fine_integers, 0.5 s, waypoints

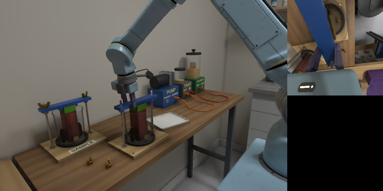R 534 137 178, -1 -18 -98, -100 1 0, 35. Base. Camera 32 588 406, 67 -68 -28, -72 -69 -4
53436,13710,17780,21187,-21347,1835,3511,0,0,0

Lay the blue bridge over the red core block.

53431,13733,17684,21201,-21345,1836,4832,12,0,1
